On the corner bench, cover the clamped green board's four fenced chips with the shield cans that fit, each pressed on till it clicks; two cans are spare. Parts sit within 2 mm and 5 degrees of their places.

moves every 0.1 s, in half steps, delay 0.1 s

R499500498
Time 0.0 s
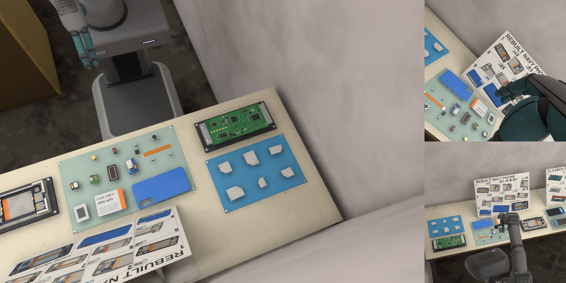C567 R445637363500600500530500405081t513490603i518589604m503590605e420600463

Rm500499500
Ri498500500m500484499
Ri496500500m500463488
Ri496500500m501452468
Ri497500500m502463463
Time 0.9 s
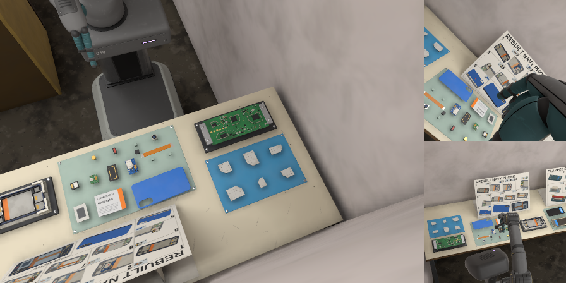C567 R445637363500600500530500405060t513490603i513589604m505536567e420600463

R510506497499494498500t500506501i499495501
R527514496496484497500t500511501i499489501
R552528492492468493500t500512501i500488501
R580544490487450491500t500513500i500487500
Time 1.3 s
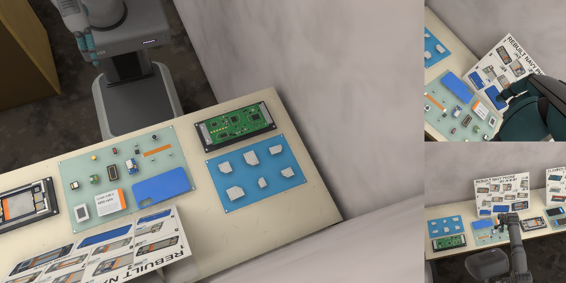C567 R447638363501600499534499406049t513497604i512581605m505537562e420600463

R601556488481438489500t500506500i500497500
R614562486478430491500t500511500i500488500m500500499
R615564485476430492500t500504500i500497500m500500501
R612562487476432492500t500510500i501490500m500500499
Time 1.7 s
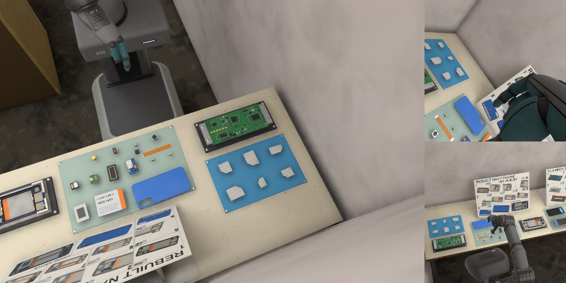C567 R464647361507599490564488424031t513509605i513568605m505537562e417599457

R606558488477436494500t501524496i502478496m500500498
R598554490477440494500t500499500i500501500m500500501
R593552490476442496500m500500501
R590550489474444497500
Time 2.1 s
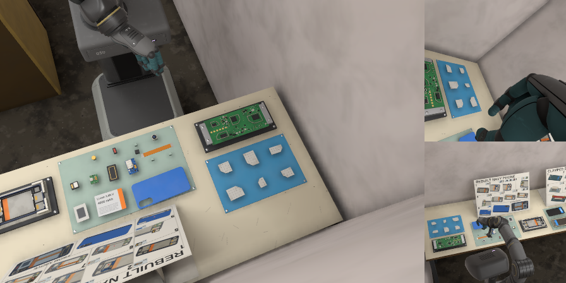C567 R478654359514598483582480447016t513520604i513559605m505536562e418598450

R592550488475446499500
R594552487473444500500
R588548488474448502500
R575542490478456500500
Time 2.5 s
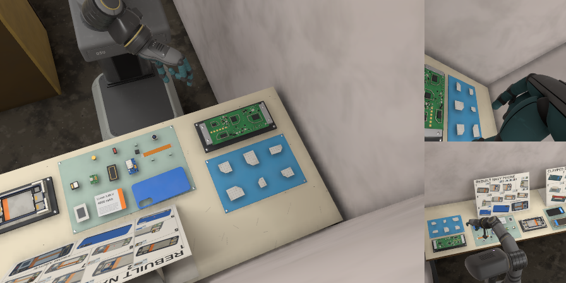C567 R492662357520595476593475475030t513510605i513569605m505537562e426597441

R553528494482468500500
R531516496
hold
hold
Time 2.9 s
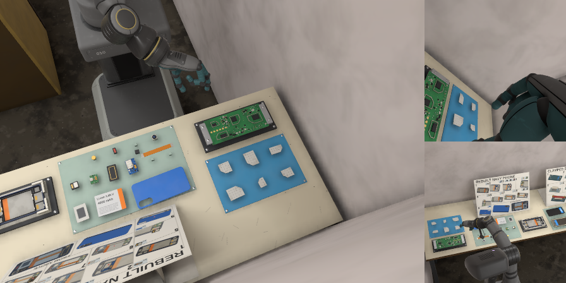C567 R500666356524593471596474494031t513509605i513569605m505537562e434599434

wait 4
R497500499
hold
hold
B501501500
B507507502
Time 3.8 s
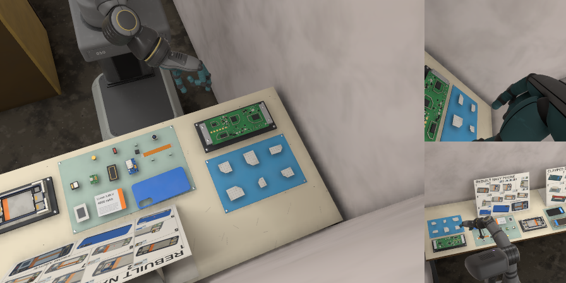C567 R500666356524593471596473494031t513509605i513569605m505537562e435599434

R499498498 B519517506
B531528509
B539536511
R503502496 B542540512
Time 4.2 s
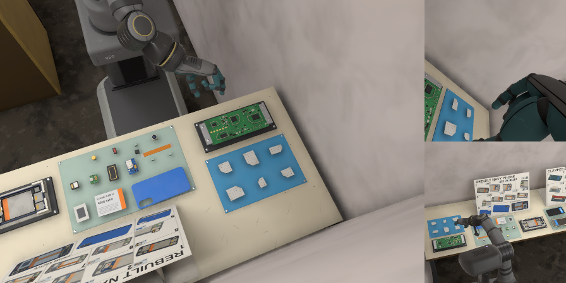C567 R511666352524593471596473496031t513509605i513569605m505537562e442599430

B541539512
B535532510
B524522507
B512511504
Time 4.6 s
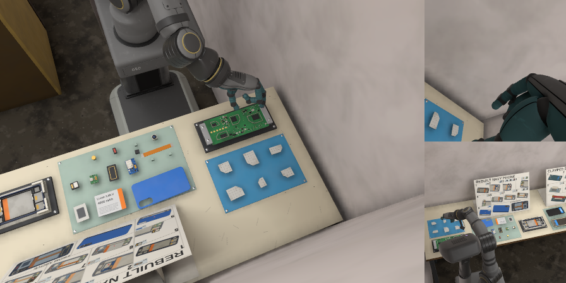C567 R534666344525593472596474499031t513509605i513569605m505537562e462599420

hold
hold
hold
hold
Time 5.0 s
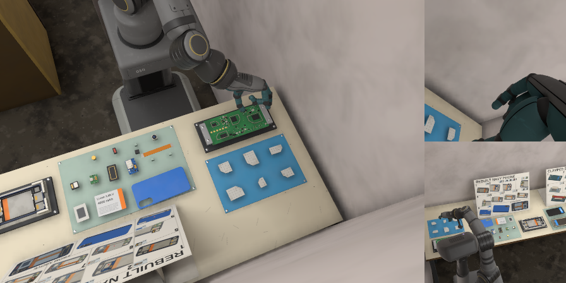C567 R535666344525593472596473499031t513509605i513569605m505537562e466599419

R511516495497504495500t500503500i500497500
R521532492494510487500t500506500i500495500
R532552489495520480500
R539562485498528479500t500505500i500495500
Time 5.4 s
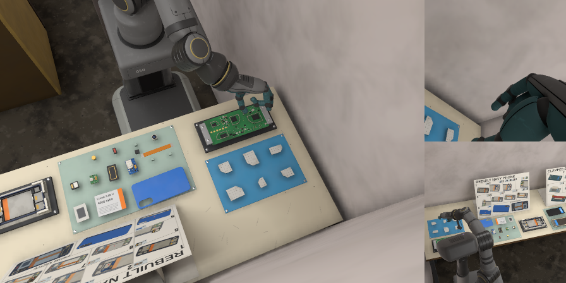C567 R537668343528591470595470498026t513513605i513566605m505537562e467599418

R543570483505538479500
R547576481515548481500t501514497i502485497m500500498
R547580481526558485500t500502500i500497500m499500500
R548582481536566491500t500499500i500502500m500500501
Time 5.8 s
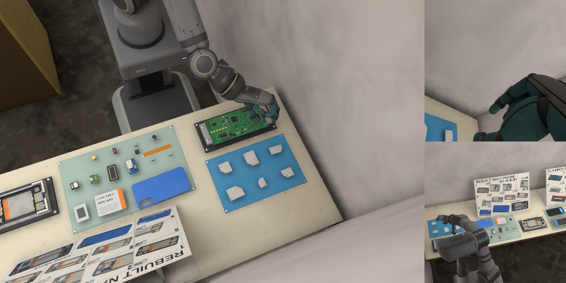C567 R544678341531589467589461479013t513521604i514556604m505537561e472601415

R547580481542572499500i499507501m500500501
R545576482545574505500
R542574486547576510500
R540570487546576515500
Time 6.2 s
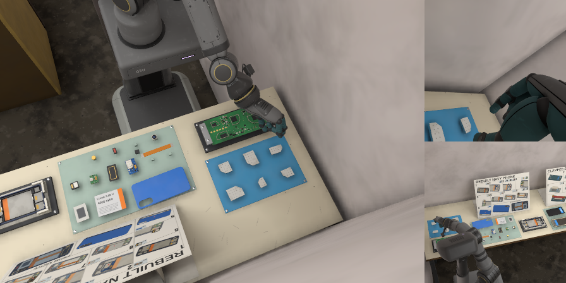C567 R551691338522595477575468442019t513517604i513561605m505537562e482605412

R539572485543578519500e565550470
R537572484538576523500
R530572488530564521500
R520566490520550517500
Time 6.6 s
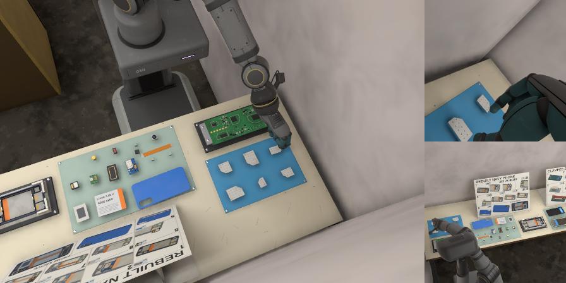C567 R557703336505600495544493411019t513517604i513562605m505537562e493614406

R511548495512530510500
R505528497505516506500
hold
hold
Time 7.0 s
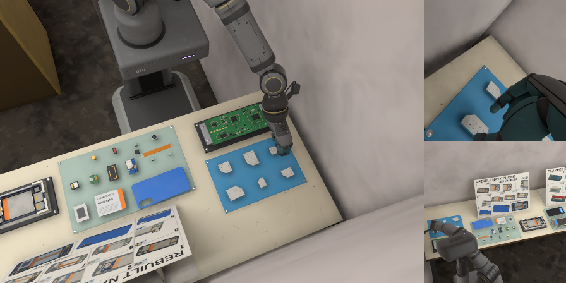C567 R558709336500600500532500405019t513517604i513562605m505537562e498619404

hold
hold
R499510498
R499522498
R502532499501500497500
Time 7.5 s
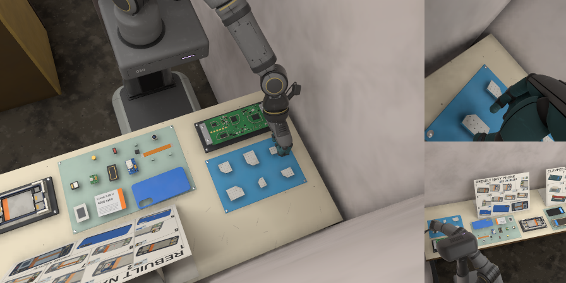C567 R558710336500600500532500405019t513517604i513562605m505537562e498620403

R500532500
R499526498
R497518499500500500500
hold
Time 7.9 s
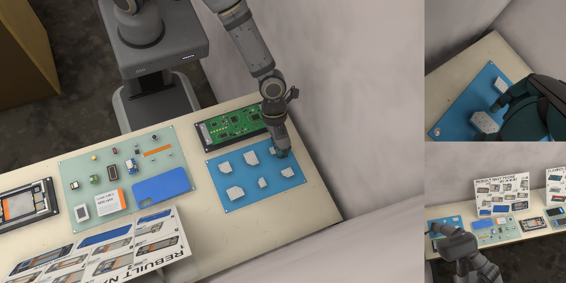C567 R558715336500600500532500405019t513517604i513562605m505537562e500622403

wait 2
Rt500503500i500498500
Rt500505500i500496500
hold
Rt500504500i500496500
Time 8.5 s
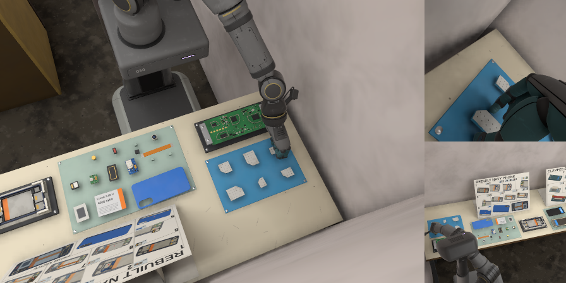C567 R558715336500600500532500405017t513519604i513561605m505537562e500623403

Rt500504500i500496500
Ri500495500
Rt500504500
Ri500495500
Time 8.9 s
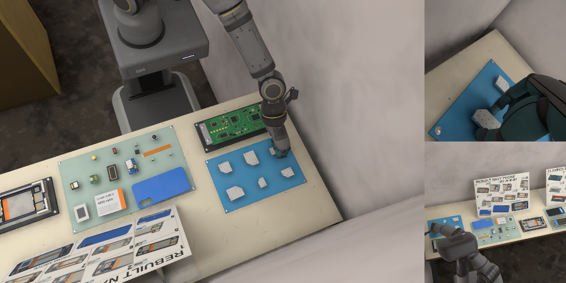C567 R558715336500600500532500405011t513524604i513558605m505536562e500623403

Rt499504500i500494500
Rt500502499i501496499
Rt500506498i501492497m500500498
Rm500500497
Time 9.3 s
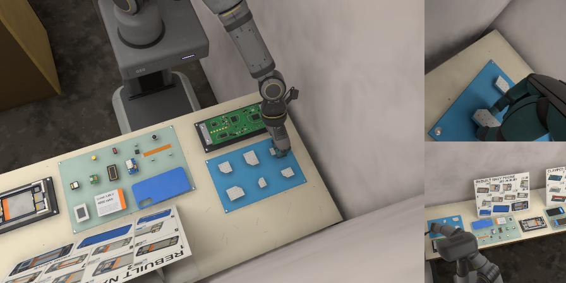C567 R558715336500600500532500405009t513525605i513556606m505536562e500623403

Rt501507498i501492498
R500498500m500500497
R500492500m500500497
R500484500
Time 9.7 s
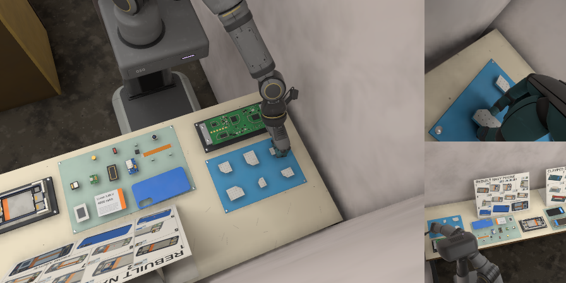C567 R558715336500600500532500405008t513525604i513555605m505537559e500623403

R499476498
R497470499m500500497
R497470499
R497476499
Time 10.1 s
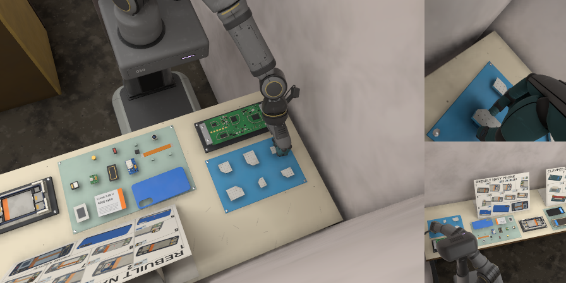C567 R559713336500600500532500405008t513525604i513555605m505537557e499621403

hold
hold
hold
hold
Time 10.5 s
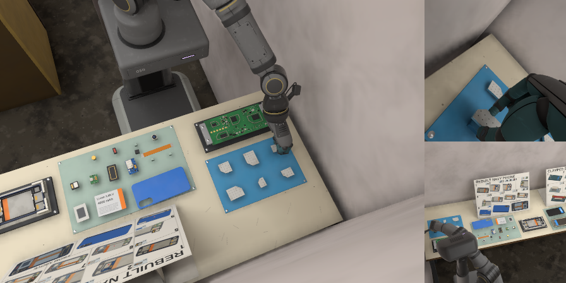C567 R558710336500600500532500405008t513525604i513555605m505537554e498620403

R494484501496482496500
R487472502492464493500
R482464504488442488500
R476466505483428488500
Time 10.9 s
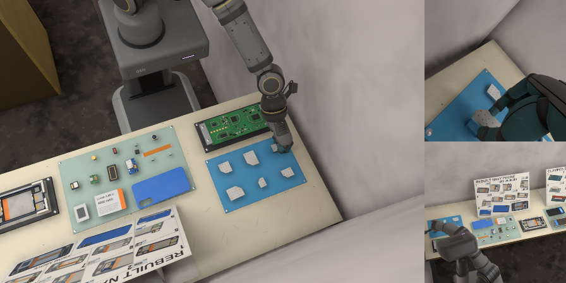C567 R558708336502600498540497409008t513525604i513555605m505537554e496618403

R477474507480420487500
R475480508477418489500
R477484507475422490500
R477484507474424493500e408498440
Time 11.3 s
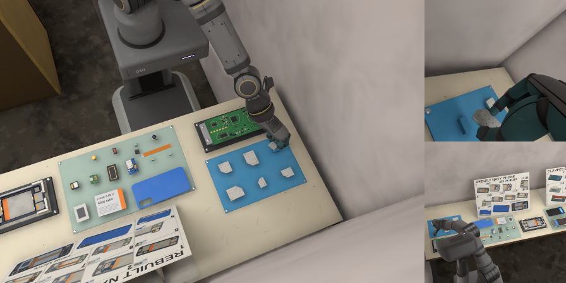C567 R554704337511599489575485436008t513525604i513555605m505537554e483612398

R477486507472422494500e408504440
R474486506471422494500
R472486507469418495500
R471488510466418499500
